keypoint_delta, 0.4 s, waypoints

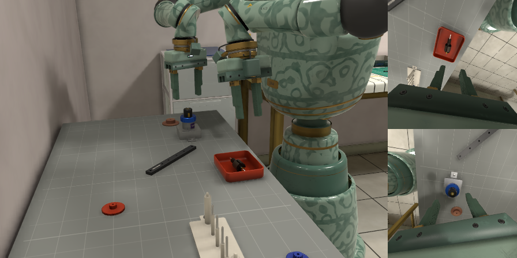R -28 269 1050, 0 100 -1, -85 0 -53, 62. L 114 257 812, 9 97 -24, 93 0 36, 35. Base. Camera 399, -1 34 94, 100 3 0

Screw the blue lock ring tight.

R499471499494500512508501493 L500500500500500500500500500 B500500500
